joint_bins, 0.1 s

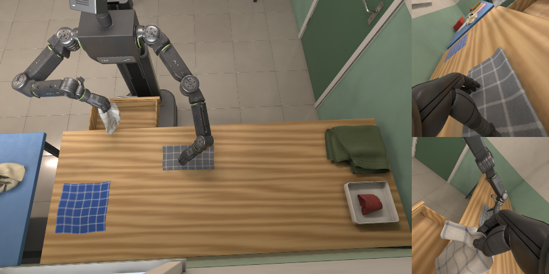R joints 69 48 -62 130 87 -69 -1, 382 -49 1033, 1 4 -100, 19 98 5, 0, tips 13 37 103, 17 48 105, 3 46 104, -11 43 102, -24 45 92. L joints 64 39 -77 32 122 -68 -93, 596 354 802, 0 0 -100, -34 94 0, 81, tips 12 10 103, 18 -89 104, 3 -90 105, -11 -91 102, -23 -85 87. Torso joints 723. Base. Camera 1063 432 2217, -38 2 -92, 5 100 0

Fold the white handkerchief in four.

129 122 123 131 125 128 132 0 128 128 128 128 128 128 128 128 128 128 128 128 128 128 128 128 128 128 128 128 128 128 255 128 128 128 128 128 128 128 128 128 128 128 128 128 128 128 128 128 128 128
